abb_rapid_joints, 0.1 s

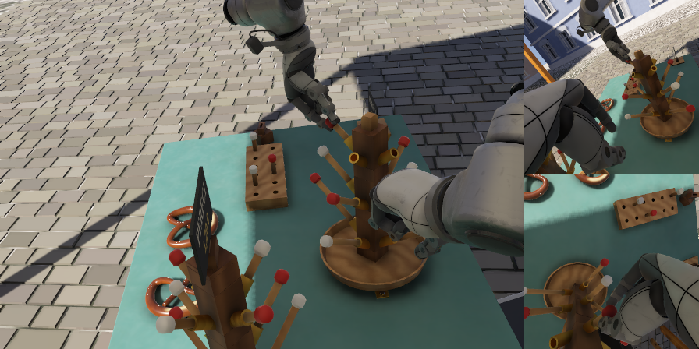R joints 91 61 -94 90 -62 81 -71, 550 -153 308, -41 64 -65, 11 -67 -73, 6, tips 16 36 134, 17 67 135, 7 48 68, -11 47 60. L joints 64 76 -58 111 129 -49 -37, 579 207 322, -8 -28 -96, -27 93 -25, 12, tips 15 -31 134, 16 -71 136, 7 -47 80, -11 -44 71. Torso joints 725. Base. Camera 835 669 772, -15 -83 -54, -96 25 -13
T_ROB_R: MoveAbsJ [91.1,61.4,-94.1,89.8,-61.7,81.5,-70.6], vmax, fine, tool0;
T_ROB_R: g_MoveTo 5.7;
T_ROB_R: Set_thumb [16.1,35.8,134.0];
T_ROB_R: Set_index [17.0,66.9,134.9];
T_ROB_R: Set_middle [7.1,48.5,67.6];
T_ROB_R: Set_ring [-11.0,47.0,60.2];
T_ROB_L: MoveAbsJ [64.4,76.5,-57.9,111.0,128.6,-49.5,-36.9], vmax, fine, tool0;
T_ROB_L: g_MoveTo 11.8;
T_ROB_L: Set_thumb [15.3,-30.8,134.2];
T_ROB_L: Set_index [16.3,-70.7,135.8];
T_ROB_L: Set_middle [7.2,-46.9,79.7];
T_ROB_L: Set_ring [-10.9,-43.8,70.9];
Set_torso [725.1];
Set_base [0.0,0.0,0.0];

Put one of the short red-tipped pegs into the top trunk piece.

T_ROB_R: MoveAbsJ [91.0,61.5,-94.1,89.9,-61.7,81.4,-70.6], vmax, fine, tool0;
T_ROB_R: g_MoveTo 6.5;
T_ROB_R: Set_thumb [16.2,35.1,133.9];
T_ROB_R: Set_index [17.0,67.7,134.9];
T_ROB_R: Set_middle [7.0,48.2,68.3];
T_ROB_L: g_MoveTo 12.0;
T_ROB_L: Set_thumb [15.1,-31.1,134.2];
T_ROB_L: Set_index [16.2,-70.4,135.8];
T_ROB_L: Set_middle [7.1,-47.0,79.9];
T_ROB_L: Set_ring [-10.9,-43.6,70.7];
Set_base [0.0,0.1,0.0];
